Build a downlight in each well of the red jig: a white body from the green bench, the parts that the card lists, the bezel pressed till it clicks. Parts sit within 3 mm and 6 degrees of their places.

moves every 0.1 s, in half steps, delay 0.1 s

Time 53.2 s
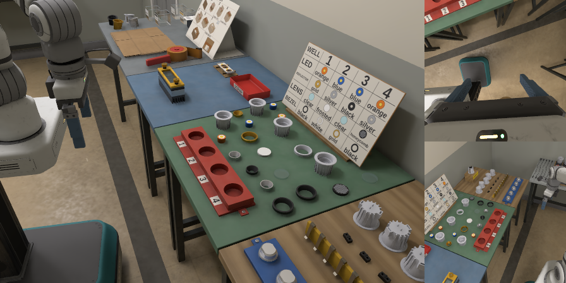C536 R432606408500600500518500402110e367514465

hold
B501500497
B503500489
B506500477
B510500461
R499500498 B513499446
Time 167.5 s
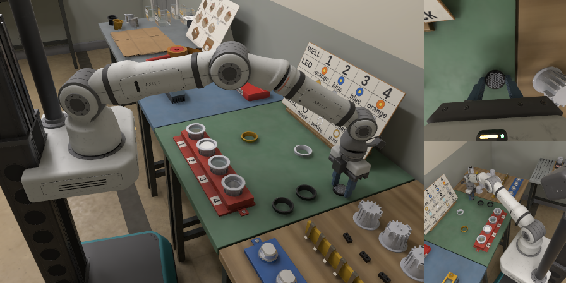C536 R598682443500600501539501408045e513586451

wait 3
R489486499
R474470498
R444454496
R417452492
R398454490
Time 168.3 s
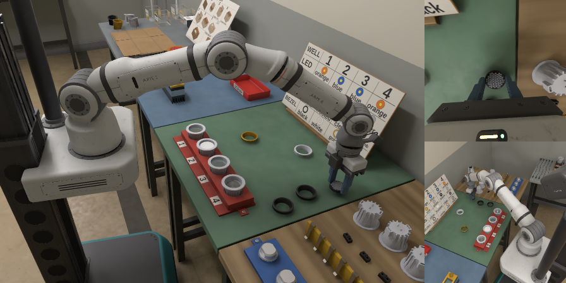C536 R592678443500600500539500408045e510577451

R387458492
R383464491
R383468491
R382474489
R382476489
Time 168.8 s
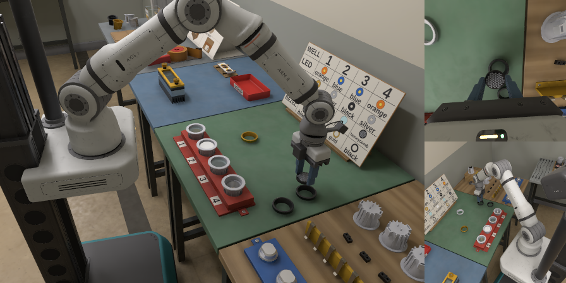C536 R565667440501600500539500408045e493549450

R380480490
R381482492
R381488492
R383494491
R396506491
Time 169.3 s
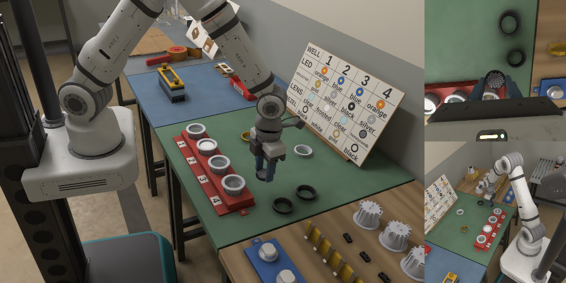C536 R535663438500600500539500408045e476532450

R415516493
R448524496
R476526498
R496518499
hold
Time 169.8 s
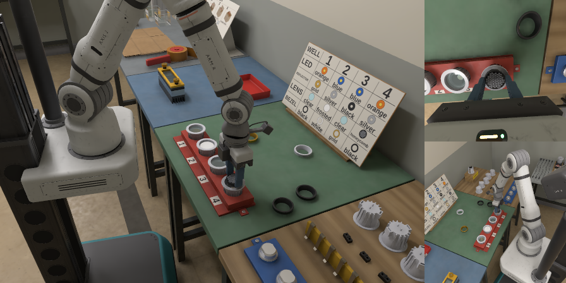C536 R516666436500600500539500408045e469528448

R500500500
hold
R500500500500498500510
R500498500500498500506
hold
R500498500
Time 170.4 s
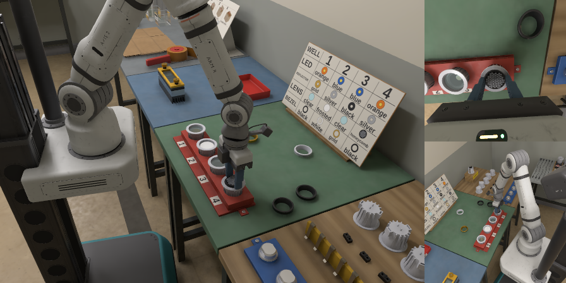C536 R516667436500600500540500408045e470528448

R503496501500500500525
R511488501
R525480500
R551482502
R578488505
